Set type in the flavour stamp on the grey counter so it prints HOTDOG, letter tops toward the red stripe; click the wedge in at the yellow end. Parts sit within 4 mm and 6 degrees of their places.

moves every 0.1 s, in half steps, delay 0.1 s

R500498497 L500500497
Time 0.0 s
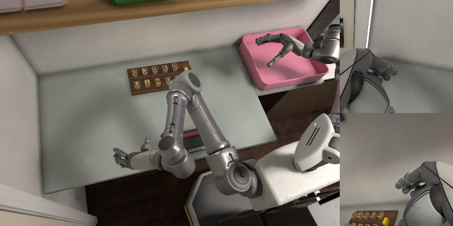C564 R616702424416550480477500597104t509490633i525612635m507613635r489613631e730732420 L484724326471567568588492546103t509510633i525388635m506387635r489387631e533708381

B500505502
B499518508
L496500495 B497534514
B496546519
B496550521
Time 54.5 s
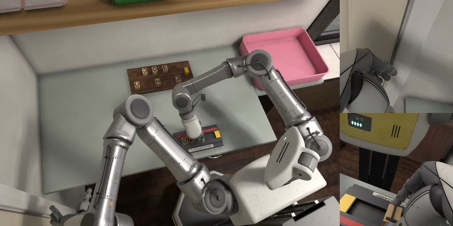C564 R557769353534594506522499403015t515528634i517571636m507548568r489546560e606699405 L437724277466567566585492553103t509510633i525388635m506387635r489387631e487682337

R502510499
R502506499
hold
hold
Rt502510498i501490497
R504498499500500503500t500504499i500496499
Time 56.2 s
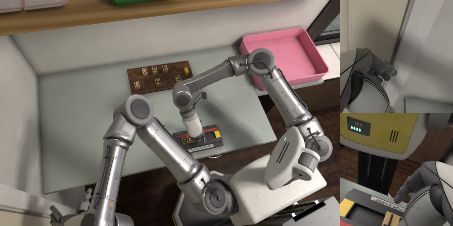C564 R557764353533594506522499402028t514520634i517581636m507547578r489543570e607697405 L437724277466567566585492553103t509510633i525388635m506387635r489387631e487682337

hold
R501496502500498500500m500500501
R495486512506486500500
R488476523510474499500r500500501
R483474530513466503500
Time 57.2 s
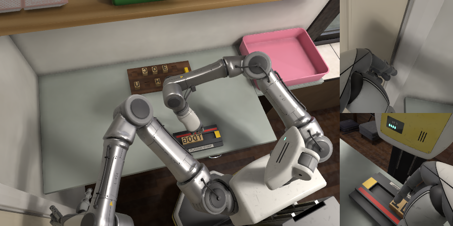C564 R549758366520593530560512421027t514521634i517581636m507547580r489543572e598690395 L437724277466567566585492553103t509510633i525388635m506387635r489387631e487682337

R483488535511460509500
R483490535509460508500
R482490538508462509500
R485490538506462508500
R485492538506460508500
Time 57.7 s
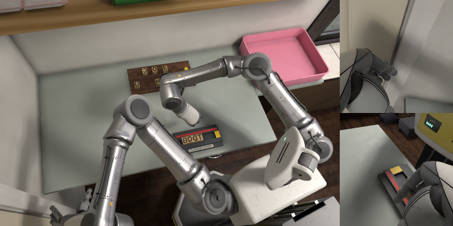C564 R544756375503592539580521444027t514521634i517581636m507547580r489543572e596687392 L437724277466567566585492553103t509510633i525388635m506387635r489387631e487682337

R482492538506460508500
R482492538505460509500
R484492540504460507500
R484494540502460506500
R482496541502460506500
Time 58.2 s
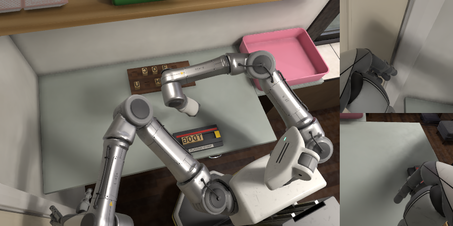C564 R538755385484590540593527476027t514521634i517581636m507547580r489543572e598684392 L437724277466567566585492553103t509510633i525388635m506387635r489387631e487682337

R482496541502460506500
R482496541501460504500
R485498541501460504500
R484498543501460504500
R484498543501460502500e512498508
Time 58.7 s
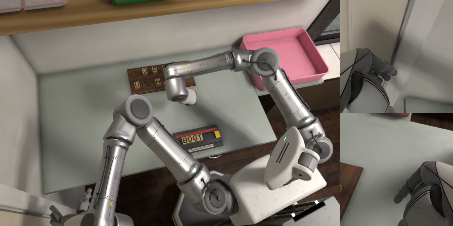C564 R532754396467589531594531510027t514521634i517581636m507547580r489543572e602683395 L437724277466567566585492553103t509510633i525388635m506387635r489387631e487682337

R481498542500460500500e509500508
R481500542500460500500
R481500542500460500500
R481502542503460500500
R481502542504460499500
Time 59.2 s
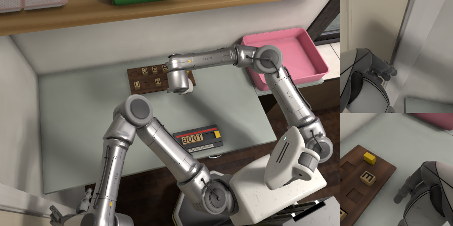C564 R526755407459590517585531543027t514521634i517581636m507547580r489543572e605683398 L437724277466567566585492553103t509510633i525388635m506387635r489387631e487681337

R481502542503462497500
R481502542503462497500
R478502542505460496500
R479504541507460496500
R479506541507462496500
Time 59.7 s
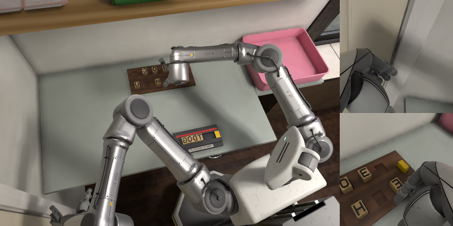C564 R519756419459591504563525573027t514521634i517581636m507547580r489543572e607686401 L437724277466567566585492553103t509510633i525388635m506387635r489387631e487681337

R479506541507462496500
R479506541507462496500
R479508541509460498500
R478508539510460499500
R478508539510462499500
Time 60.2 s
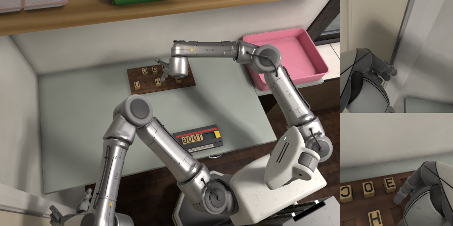C564 R514758428462593497538519591027t514521634i517581636m507547580r489543572e608689403 L437724277466567566585492553103t509510633i525388635m506387635r489387631e487681337

R480510538512462498500
R480510538512462498500
R480512538511462501500
R480514538513462503500
R481516540513462503500
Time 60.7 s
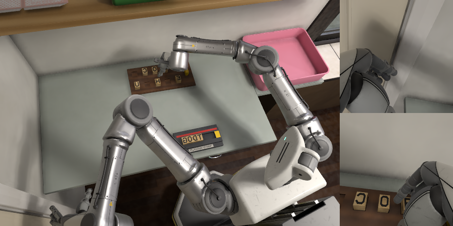C564 R507762439467594493502508600027t514521634i517581636m507547580r489543572e610696407 L437724277466567566585492553103t509510633i525388635m506387635r489387631e487681337

R481518537511464504500
R485520531509470505500
R488520523508478504500
R495512512505488503500
hold
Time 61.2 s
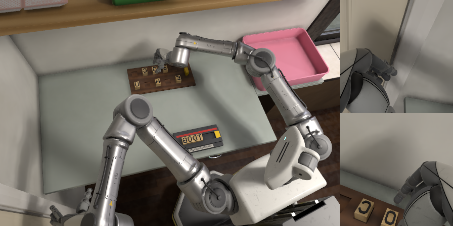C564 R503766446468594492478501598027t514521634i517581636m507547580r489543572e611703409 L437724277466567566585492553103t509510633i525388635m506387635r489387631e487681337

hold
hold
hold
hold
R501514504
R502526509
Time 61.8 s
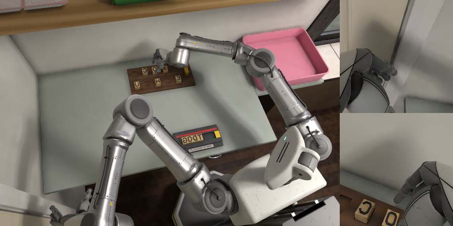C564 R503767447466594493478500598027t514521634i517581636m507547580r489543572e611704409 L437724277466567566585492553103t509510633i525388635m506387635r489387631e487681337

R502532506
R501526502t500501500i499497499
R502516499t501504500i500494499
R503508497
Rt501504500i500496500
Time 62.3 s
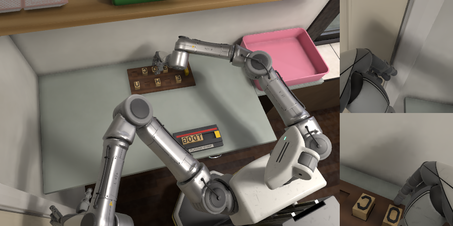C564 R503773448467594492478500598023t514523634i516577635m507547580r489543572e610708410 L437724277466567566585492553103t509510633i525388635m506387635r489387631e487681337

Rt501503500i500497500
Rt501503500i500497500
Rt501503500i500496500
Rt501503500
R504496499t499500500i499500500
R504488499t500505499i500495499m500500499r500500499
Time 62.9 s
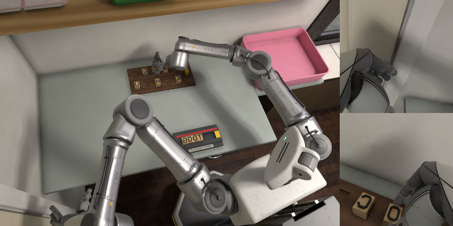C564 R503774448467594493478500598017t515527634i516573635m507547580r489543572e610708410 L437724277466567566585492553103t509510633i525388635m506387635r489387631e487681337

R504478499t501511497i502490497m500500496r500500497
R502454499t501514497i502487497
R502438499t501513497i502488497m500500496r500500497
R503452497t500513497i501487497m500500497r500500497
Rt500513497m500500497r500500497
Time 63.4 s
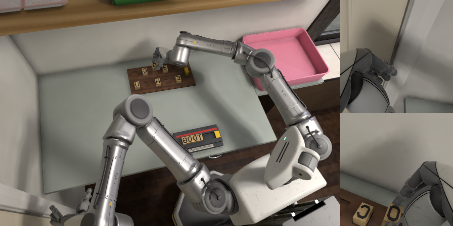C564 R503764448466594493478500598014t515529634i517572635m507547575r489543568e611704409 L437724277466567566585492553103t509510633i525388635m506387635r489387631e487681337

Rt501513497m500500497r500500497
R502498499t501513497m500500497r500501497
Rt501513497m500500497r500501497
R503496497t500513497m500500497r500501497
R503496497t500513497m500501497
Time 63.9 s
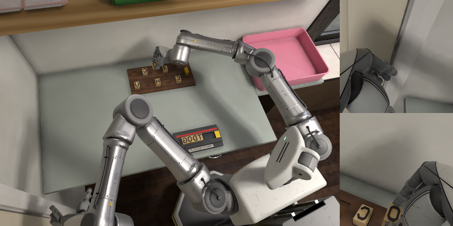C564 R503764448467594493478500598015t515528634i516571635m507547570r489544563e611703409 L437724277466567566585492553103t509510633i525388635m506387635r489387631e487681337

R503494497t500513497r500501498
Rt500513497m500501499
Rt500513497r500502499
Rt500513497
Rt500513497
R512494487t500513497
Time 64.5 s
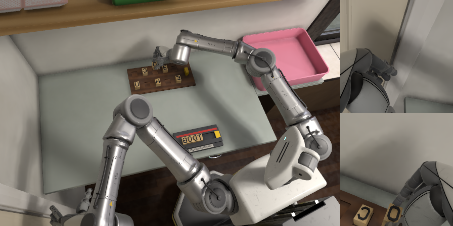C564 R503763448467594493478500598015t515528634i516571635m507548568r489547560e611703409 L437724277466567566585492553103t509510633i525388635m506387635r489387631e487681337

R526484465t500513497
R542476438500498500500t500513497
R557476416t500513497
R565480403t500513497
R568484398t500513497e545440494
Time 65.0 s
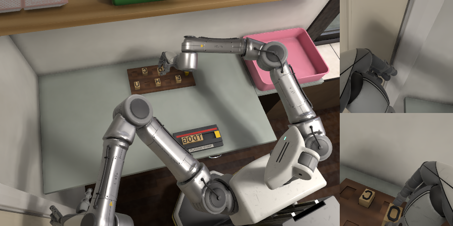C564 R512760434466594493477499597015t515528634i516571635m507548568r489547560e619694411 L437724277466567566585492553103t509510633i525388635m506387635r489387631e487681337

R568486398t499513497
R568488398t499513497
R568492398t499513497
R568494398t499513497
R567496397500498497500t499513497i502487496
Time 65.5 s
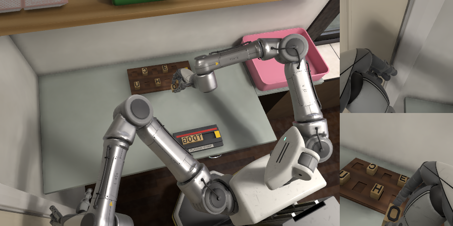C564 R530757406465594493477499597015t515528634i516571635m507548568r489547560e631678408 L437724277466567566585492553103t509510633i525388635m506387635r489387631e487682337

R568500398t499513497
R568502398t499513497e502466480
R568504398t499514497e495468478
R567506397t499514497e486472478
R567508397t499514497e477476475
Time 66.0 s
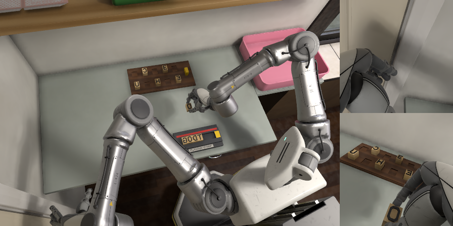C564 R547757381466594493476498597015t515528634i516571635m507548568r489547560e632669403 L437724277466567566585492553103t509510633i525388635m506387635r489387631e487682337

R568512398t499514497e467478473
R568514398499498498500t499514497e455482468
R559518409t499514497e446488467
R549520428t499514497
R533518452t499514496i502488497
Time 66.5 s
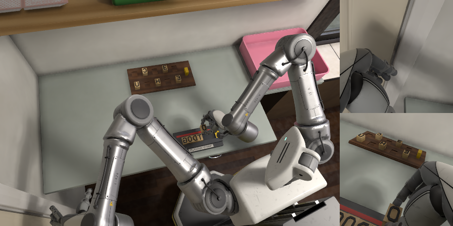C564 R561761359466594493476498597015t515528634i516571635m507548568r489547560e623665396 L437724277466567566585492553103t509510633i525388635m506387635r489387631e487682337

R518508477t499514496
Rt499514496
Rt499513497
R502500499t499513497
Rt499513497
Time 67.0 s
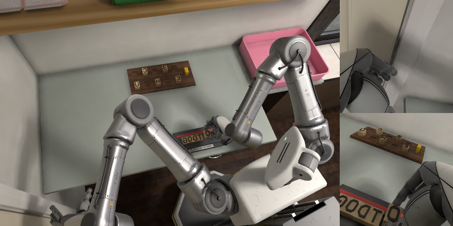C564 R564763355466594492476499597015t515528634i517571635m507548568r489547560e618665393 L438724277466567566585492553103t509510633i525388635m506387635r489387631e487682337

Rt499513497
R502502499t499513497
R502502499t499513497
Rt499513497
Rt499513497
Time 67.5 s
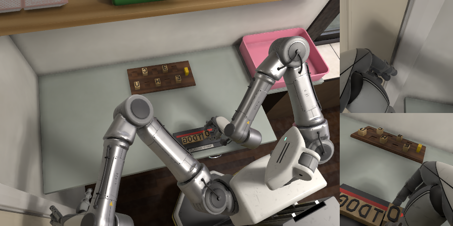C564 R564763355467594492476499597015t515528634i517571635m507548568r489547560e617665393 L437724277466567566585492553103t509510633i525388635m506387635r489387631e487682337

Rt499513497
R502500499t499513497
R500512500t499513497
R500526503500502500500t499513497
R501530502t499513497
R500526500t499513497
R500520497t498513497
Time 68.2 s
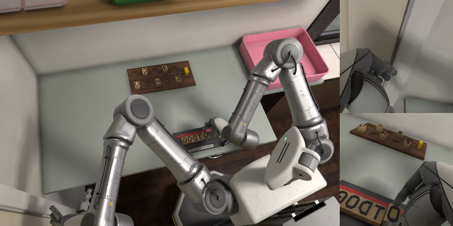C564 R563769355467594492476499597015t515528634i517571635m507548568r489547560e613669394 L437724277466567566585492553103t509510633i525388635m506387635r489387631e487682337

R499514498t498513497
R500510497t498513496
R502506499t498514496
Rt498513497
R502500499t498513497
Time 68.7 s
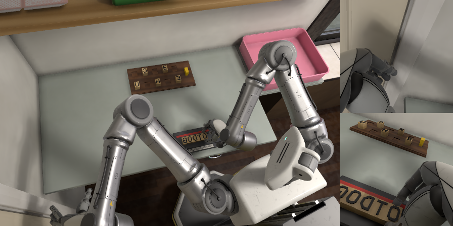C564 R563771355467594493476499597015t515528634i517571635m507548568r489547560e610672394 L437724277466567566585492553103t509510633i525388635m506387635r489387631e487682337

Rt498513497
Rt498513497
Rt499511497i502489497
R502500499499500498500t499505499i500495499
Rt500499500i500501500
hold
Rt500499500i500501500
Rt500499500
Rt500498500i500502500
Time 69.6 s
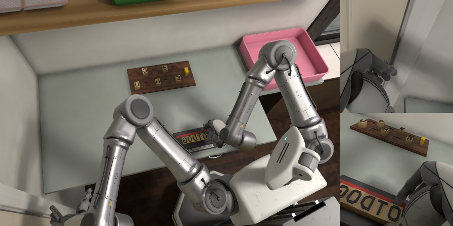C564 R563772355467594492476500597018t515526634i516573635m507548568r489547560e611672394 L437724277466567566585492553103t509510633i525388635m506387635r489387631e487682337

R503492500t499494500i500507500m500499502r500499502
R503484500t499495500m500499506r500499505
R503470497m500500506r500499506
R502460499m499500507r500499506
R485458523m499500506r500499505e546474505
R464464551m500500505r500498504
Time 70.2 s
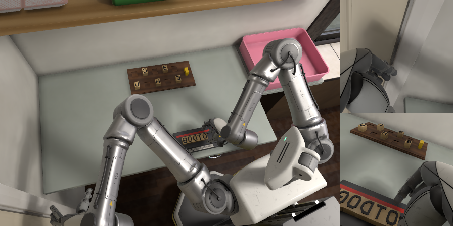C564 R563765356467594492476500597027t514521634i516580635m507547576r489545568e617667394 L437724277466567566585492553103t509510633i525388635m506387635r489387631e487682337

R448474572500500503500r500499503
R443482582
R439488586
R439490586
R439492583e511522519
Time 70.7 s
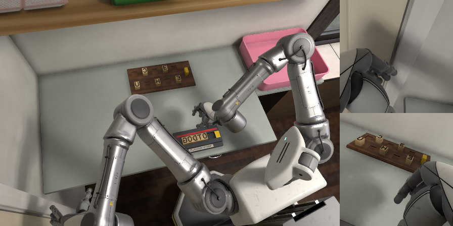C564 R548760375467594492477500597027t514521634i516580635m507547580r489544571e627670402 L437724277466567566585492553103t509510633i525388635m506387635r489387631e487682337

R440494584
R439498586501502502500
R439502586
R439504586
R439506586
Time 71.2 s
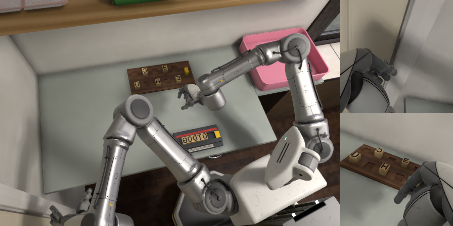C564 R533760395467594492477500597027t514521634i516580635m507547580r489544571e627676405 L437724277466567566585492553103t509510633i525388635m506387635r489387631e487682337

R439510583
R439514583
R439516583
R440520581
R450522568
